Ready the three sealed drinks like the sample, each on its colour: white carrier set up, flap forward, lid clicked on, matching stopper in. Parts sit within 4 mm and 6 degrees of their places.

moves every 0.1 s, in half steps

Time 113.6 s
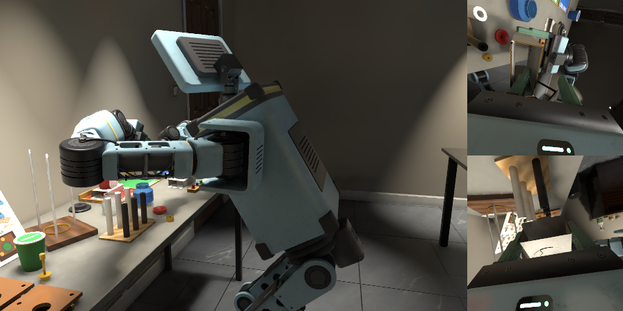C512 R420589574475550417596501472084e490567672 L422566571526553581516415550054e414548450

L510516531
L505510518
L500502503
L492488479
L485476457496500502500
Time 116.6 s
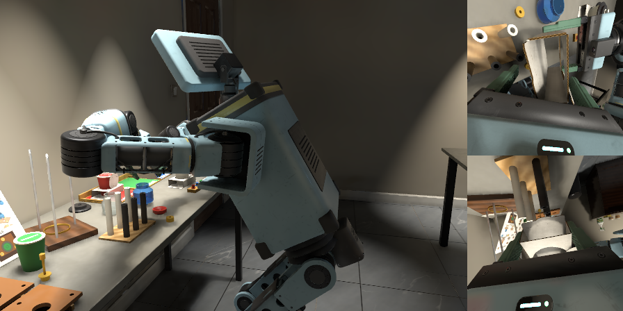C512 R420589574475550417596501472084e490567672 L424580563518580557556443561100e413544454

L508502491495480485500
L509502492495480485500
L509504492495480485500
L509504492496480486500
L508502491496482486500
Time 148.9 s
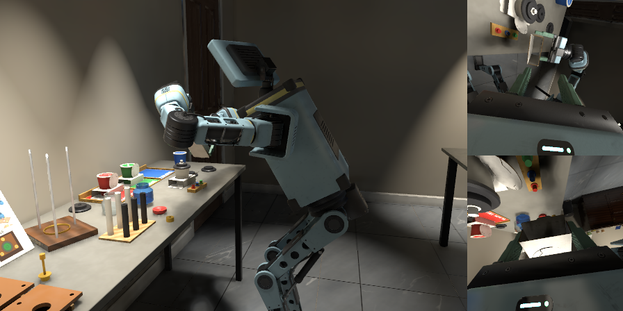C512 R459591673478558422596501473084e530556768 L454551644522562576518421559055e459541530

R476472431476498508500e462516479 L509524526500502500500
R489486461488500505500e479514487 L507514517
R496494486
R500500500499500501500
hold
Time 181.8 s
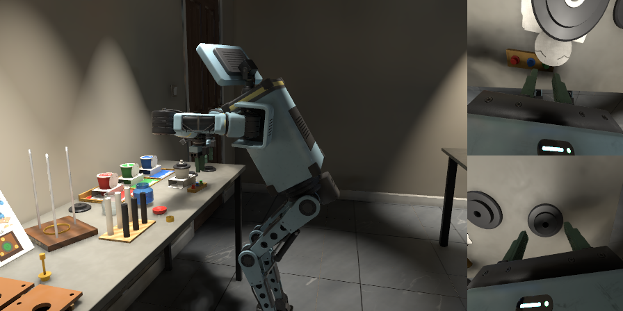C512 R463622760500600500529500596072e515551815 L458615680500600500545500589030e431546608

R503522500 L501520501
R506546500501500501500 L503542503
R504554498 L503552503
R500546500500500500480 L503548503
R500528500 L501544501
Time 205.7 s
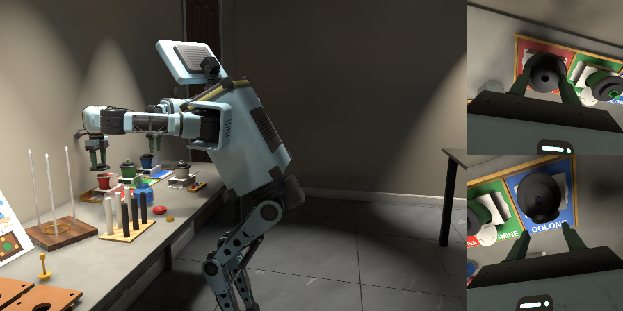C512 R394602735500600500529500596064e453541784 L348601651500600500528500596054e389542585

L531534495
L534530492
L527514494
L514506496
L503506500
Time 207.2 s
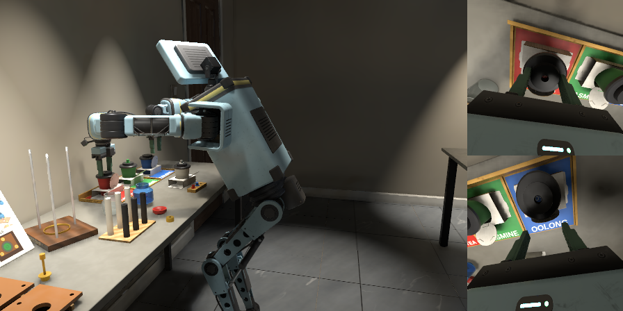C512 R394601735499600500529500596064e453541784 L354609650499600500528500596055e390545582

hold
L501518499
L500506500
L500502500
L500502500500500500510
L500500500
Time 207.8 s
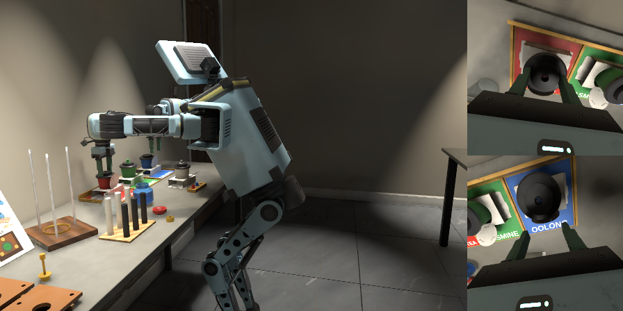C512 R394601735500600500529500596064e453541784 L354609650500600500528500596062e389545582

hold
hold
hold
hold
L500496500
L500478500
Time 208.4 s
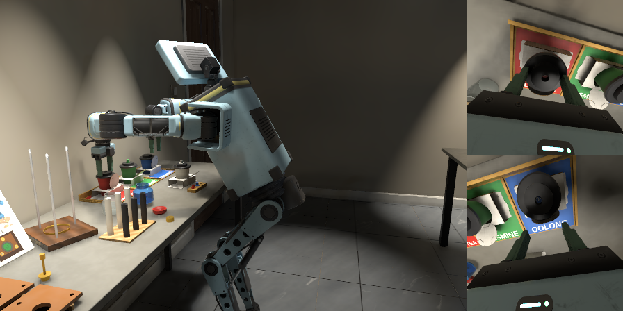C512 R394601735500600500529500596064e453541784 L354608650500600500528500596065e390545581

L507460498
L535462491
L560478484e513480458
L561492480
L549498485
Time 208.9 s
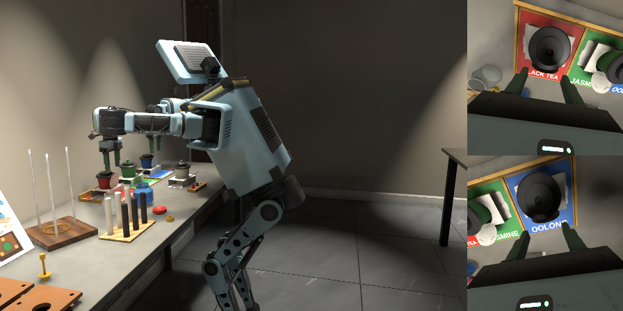C512 R394601735500600500529500596064e453541784 L365602646499600500528500596065e392541575

L528502493
hold
hold
hold
B496500500
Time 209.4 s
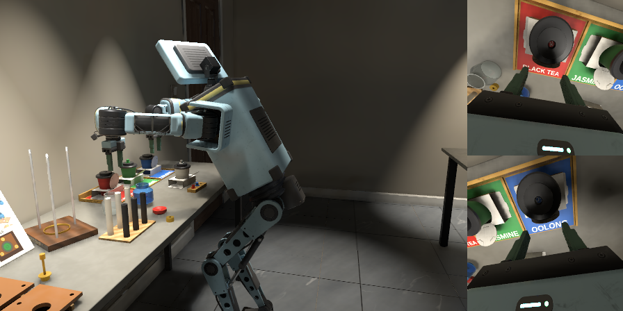C512 R394602735500600500529500596064e453541784 L367602646500600500528500596065e392541573

B484500500
L504500498 B469500500
B456500500
B447500500
B445500500
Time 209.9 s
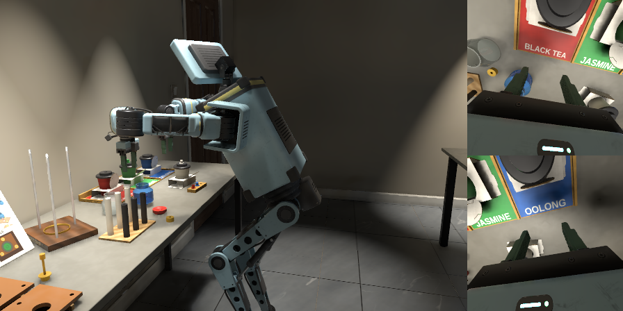C512 R414601729500600500529500596064e470541779 L387602640500600500528500596065e409541568

B450500501
B460500501
B475500500
B491500500
hold
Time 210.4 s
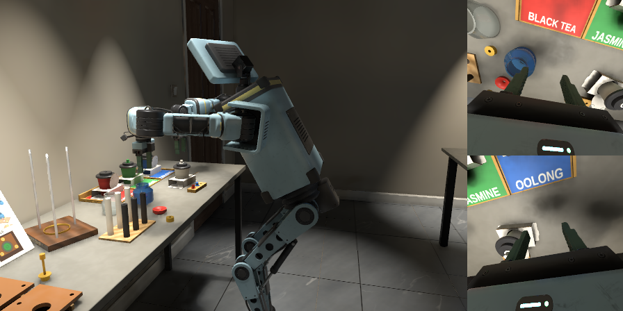C512 R428601725499600500529500596064e488541774 L402602635499600500528500596065e427541562

hold
hold
hold
hold
hold
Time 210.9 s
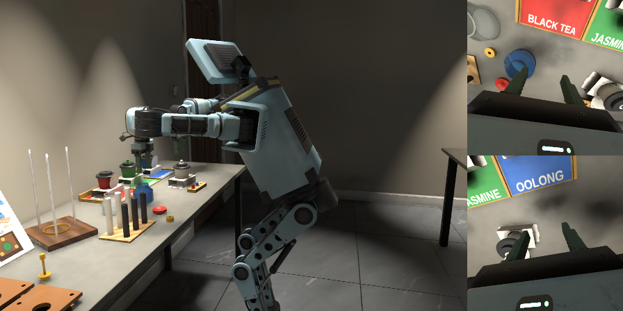C512 R427601725500600500529500596064e487541774 L401602635500600500528500596065e426541562

R504500498 L503502503500500500465
R529500483 L532502515
R558498466 L564502533
R584498451 L591502549
R600496442e518490513 L608506556
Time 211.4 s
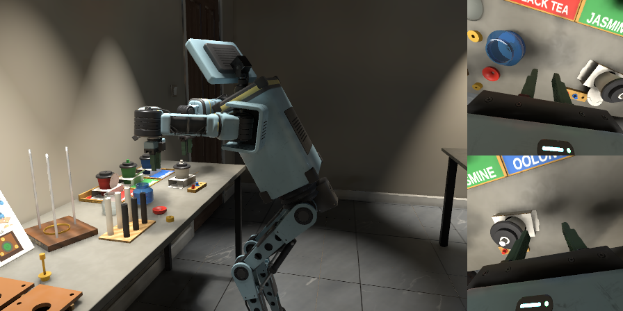C512 R441601717499600500529500596064e490541776 L416603643499600500528500596030e425541565

R606494439e513488509 L614512559e486498555
R603494439e504490501 L612520557e485502562
R589494448e497492497 L606534555500500497500e487510572
R569496459e494494495 L601546552e489522579
R537498477e494496495 L582546544e493526568
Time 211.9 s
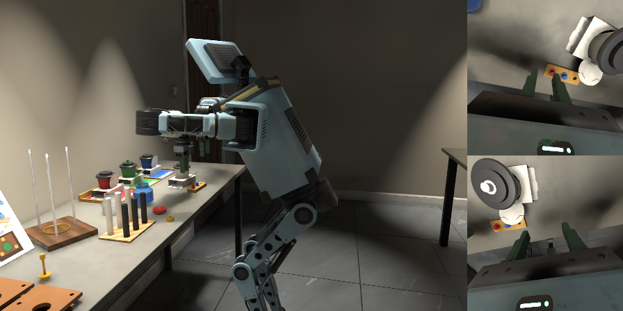C512 R464600704499600501529500596064e491538776 L445611658500600499528501596030e422543583

L566540532e498524560
R501500499499500499500 L535522518
hold
L500502500
hold
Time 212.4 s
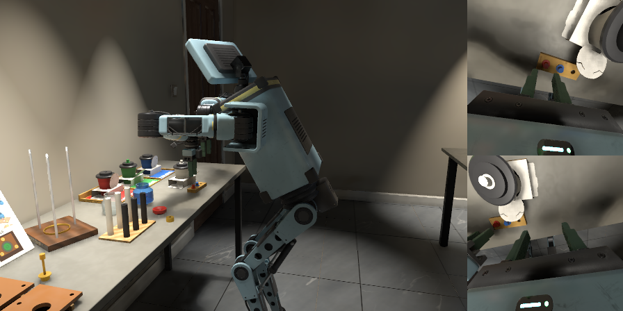C512 R465600704500600500529500596064e490538776 L451615661500600500528500596030e422546591

L500500500500498500500
L500504500500482500500
L500510500500462500500
L499514501500448500500
L499514501500440500500
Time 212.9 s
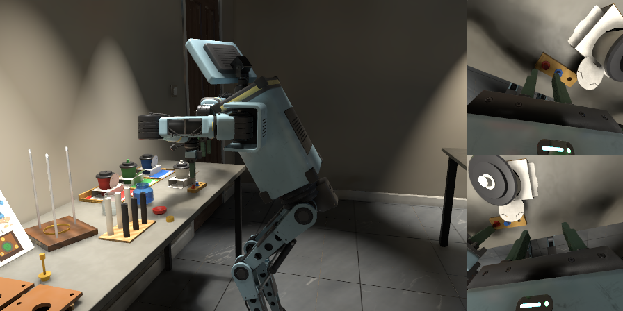C512 R465600704500600500529500596064e490538776 L451617661500600500498500600030e422548591

L500514500500438500500
L500514500500438500500e500508500
L500516500500440500500e500508500
L500516500500442500500e500512500
L501522501500444500500e500518500
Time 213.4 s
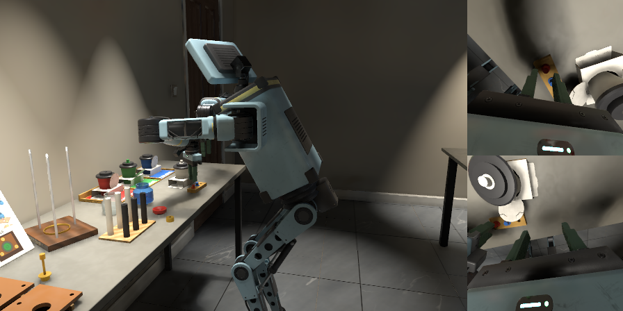C512 R465600704500600500529500596064e490538776 L451622661500600500445500584030e422552591

L500528503500454500500
L501538501500472500500
L501544499500490500482
L500528500
hold
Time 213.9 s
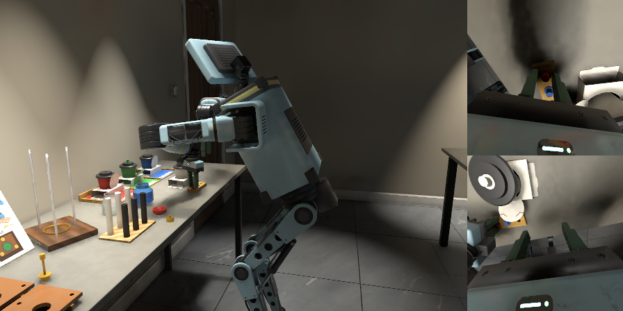C512 R465600704500600500529500596064e490538776 L451630662500600500431500573030e422558592

L500500500
hold
hold
hold
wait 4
L497500500
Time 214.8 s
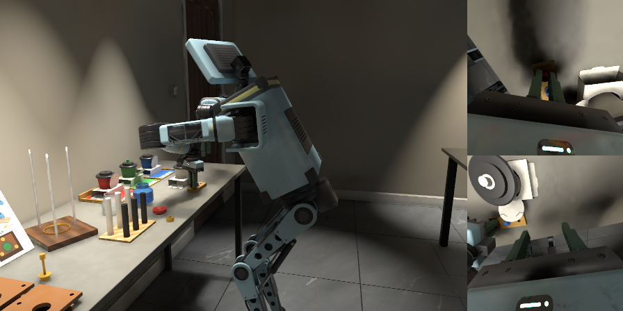C512 R465600704500600500529500596064e490538776 L452630662500600500432500573013e422558592

hold
L500500500
hold
L500496500
L500478500500502500500
L498454496500506500500
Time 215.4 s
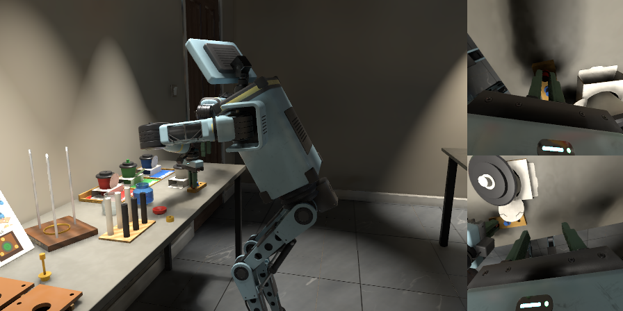C512 R465600704500600500529500596064e490538776 L451628662500600500432500573013e422557592

L495436482500524500500e496454475
R498500496500502500466 L489428464500542500500e499448459
R491504471500508500500 L488428454500554500500e501448442
R483508441500516500500 L484432448500558500500e506452439
R474516415500524500500 L480442439500560500500
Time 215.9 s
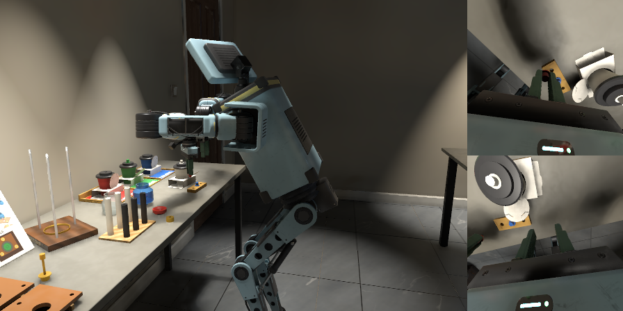C512 R463601698500600500534500594032e484538771 L449610652500600500464500593013e422544580

R470522401500530500500 L478458429500562500500
R470540401500530500500 L476476419500562500500
R475556411500526500500e440528417 L474488415500560500500
R481556432500520500500e458528433 L477494423500552500500
R485544451500514500500e473526455 L484496440499542501500
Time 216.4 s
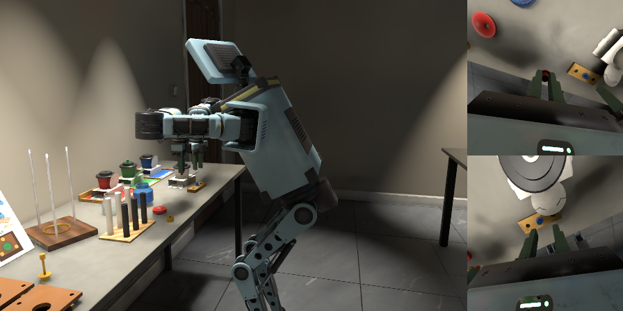C512 R456612674501600501556499583030e467544749 L442603631500600501518499598013e429542555

R491526474499508501500e487516478 L490498467499526501500
hold
hold
hold
R501520501
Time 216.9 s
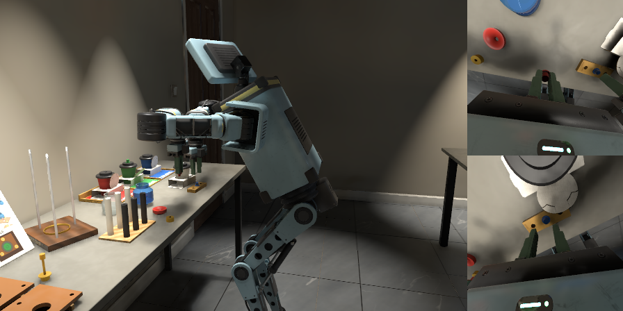C512 R455615671500600500559500580030e465546746 L441603627500600500529500596013e432542550

R503540503
R504550501 L500500500
R501546501
R501544501
R500538500
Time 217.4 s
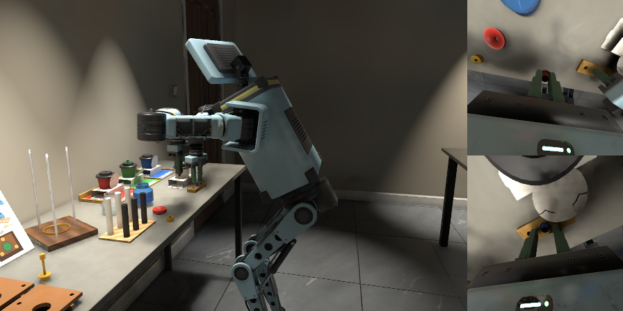C512 R456627671500600500559500581030e465554745 L441603627500600500529500596013e432542550

R500524500
hold
hold
R500500500500500500482
R500500500
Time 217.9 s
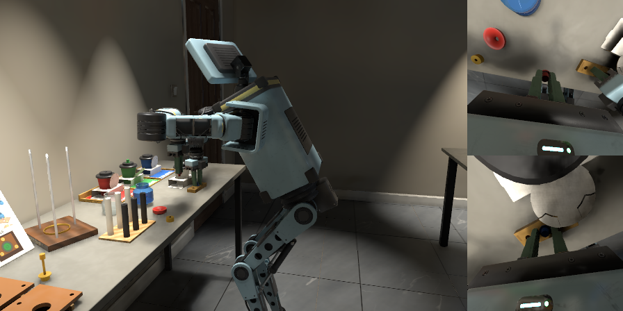C512 R456630671500600500559500581019e465556745 L441603627500600500529500596013e432542550

hold
hold
R500502500500500500497
hold
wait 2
R500476500e499478501
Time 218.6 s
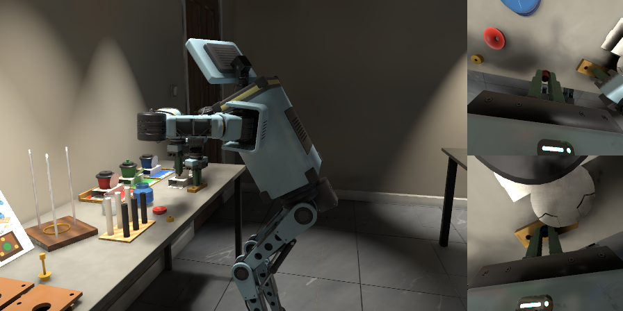C512 R456629671500600500559500581013e465555745 L441603627500600500529500596013e432542550

R500448500
R500428500
R503426503
R507428519500494500500
R511432542500486500500
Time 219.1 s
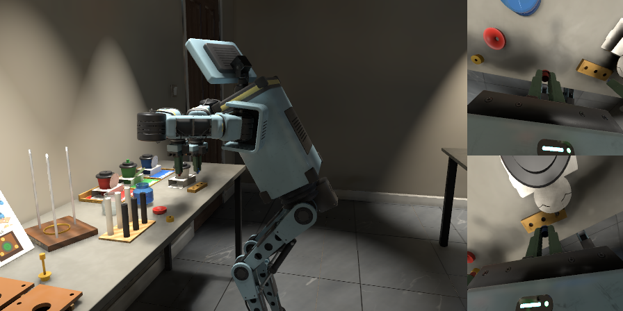C512 R457610674499600500557500582013e466545748 L441603627500600500529500596013e432542550

R519444568501478499500e541460566
R526460588501472499500e555470579
R530478599500470500500e570488590
R531490597499472499500e579498589
R525496584501476499500
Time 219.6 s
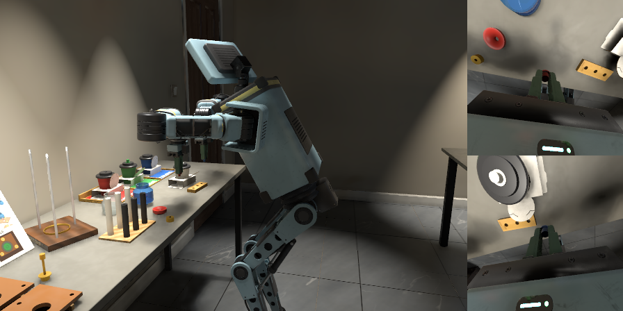C512 R464603698500600499535501594013e483539770 L441603627500600500529500596013e432542550

R518498561501482499500
R509500532501490499500
hold
hold
hold
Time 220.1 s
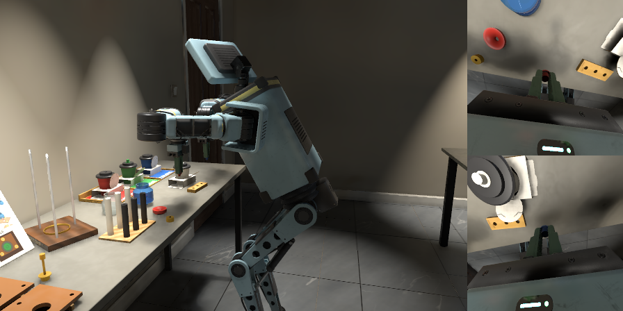C512 R465602703501600500528500596013e490540776 L441603627500600500529500596013e432542550

B501500500
B510500500
R499500501 B525500500
B540500500
B548500500
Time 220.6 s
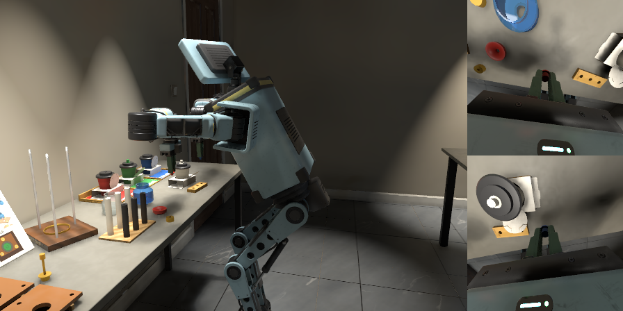C512 R454602707500600500528500596013e481540779 L429603631500600500529500596013e423542553

B547500500
B539500499
B523500499
L507498498500500500500
hold
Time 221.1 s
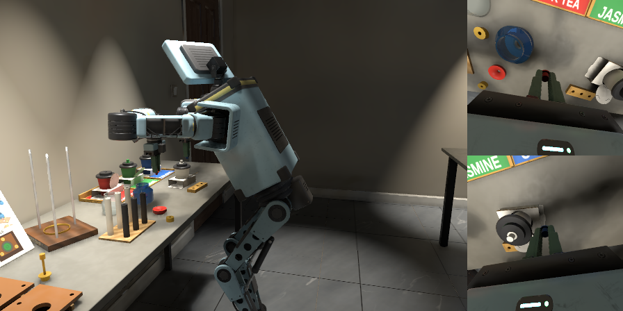C512 R440603711501600500529500596013e465540784 L415603635500600500529500596013e406542558

R507498498
hold
L494502500
hold
hold
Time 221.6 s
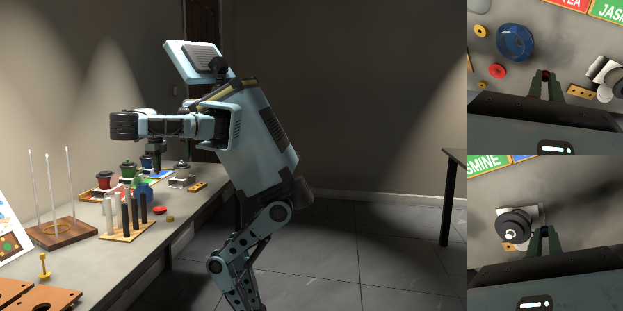C512 R441603711501600500529500596013e465540783 L416603634500600500529500596013e407542557

hold
hold
R471494514 L471494506
R441488527 L440490513
R416486540 L413486522
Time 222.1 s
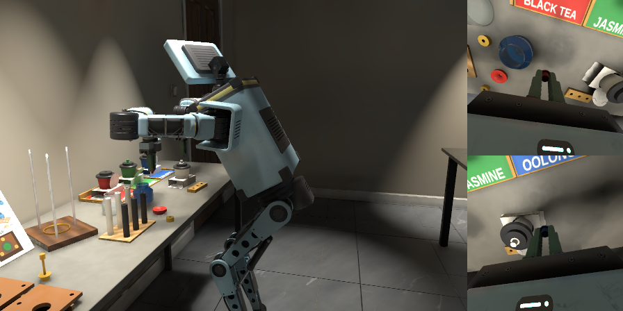C512 R433601715501600500529500596013e466540784 L408601636500600500529500596013e407542558

R402486547 L397486526
R395486551e488494489 L390486527e485490532
R392488551e482492484 L388490526e482492541
R392492551e475498477 L388492526e481498545
R392498551e469504472 L388498526e480502552
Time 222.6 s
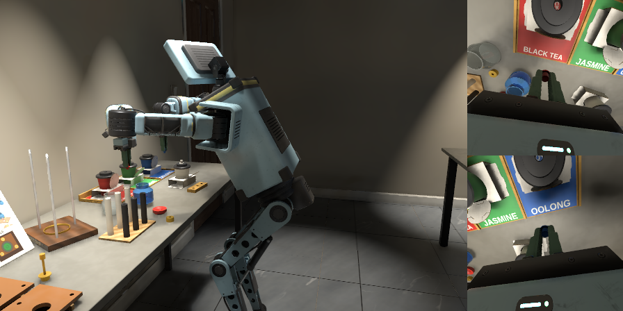C512 R404598728501600500529500596013e462539781 L378598644501600500529499596013e402541568

R392502551500500503500e463506467 L389502525e481500561
R395504548 L392504524
R413504540 L411504522
R435504531 L434506516
R464500516 L464504508500498503500
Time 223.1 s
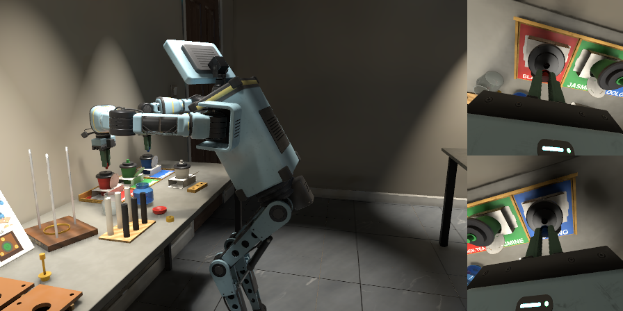C512 R381599739500600499529501596013e452542771 L355600649501600500529500596013e398542584

R488500505 L486500504
hold
hold
hold
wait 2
R500502497
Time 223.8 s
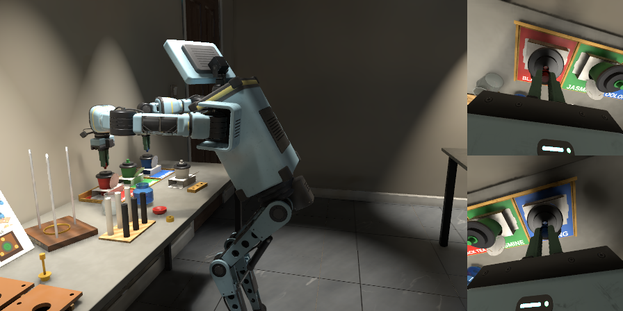C512 R381599739500600500529500596013e452542770 L354599649500600500528500596013e398543585

hold
hold
hold
L499512501
L499522504
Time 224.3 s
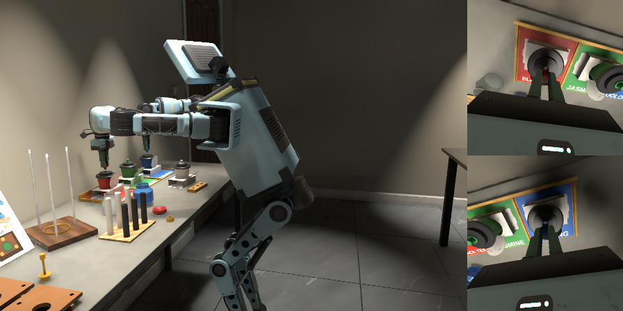C512 R381599739500600500529500596013e452542770 L354601649500600500528500596013e398543585

R500500500 L500522503
L500514500
L500514500
L500518500
L500524500
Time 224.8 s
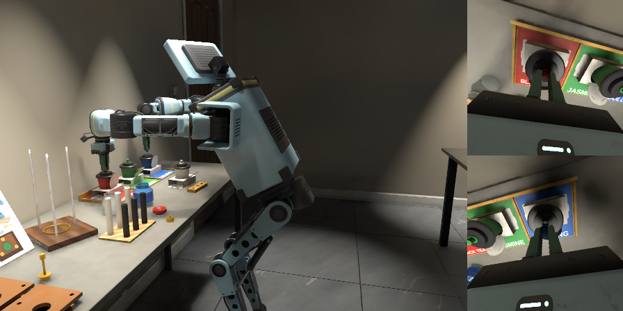C512 R381599739500600500529500596013e452542770 L354605650500600500528500596013e398545585

L500532500
L500540500
L501546499
L501546499
hold
hold
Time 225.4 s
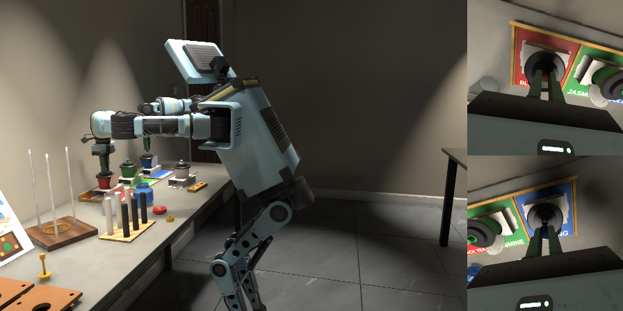C512 R382599739500600500529500596013e452542770 L354606650499600501528500596013e398547586

L501546499
L501542499
R495512503 L501524499e500500500
R493524505 L501506499
R496522504 L501502499
R499512501 L501500501500500500508
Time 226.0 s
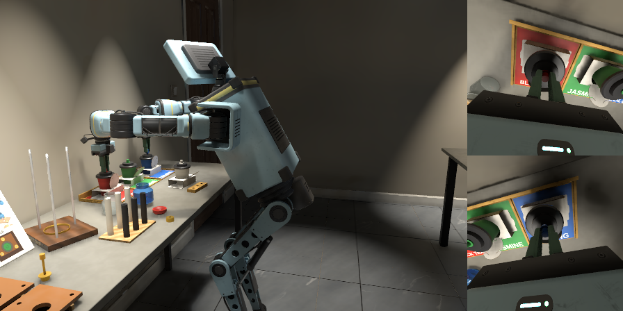C512 R381603740500600500529500596013e451544770 L354606650500600500528500596013e398545586

R500512500
R500518500
R500524500 L500500500
R500532500 L500500500500502503500
R501540501e499512499 L504500498505500518500
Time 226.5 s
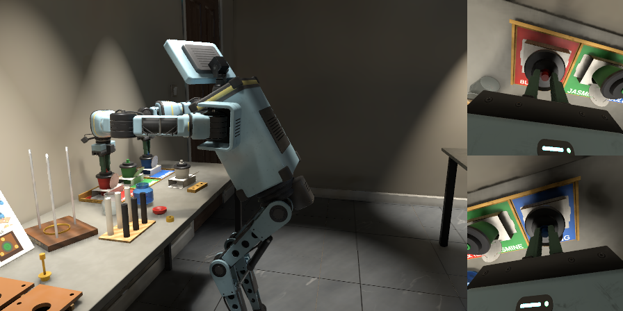C512 R381605739499600500529501596014e451545770 L355606650499600500529500596021e398545585

R501544501 L508498497511500536500
R501544501 L514498494514500550500
L517500496514500553500
L521504497512502540500
L528512496508502524500
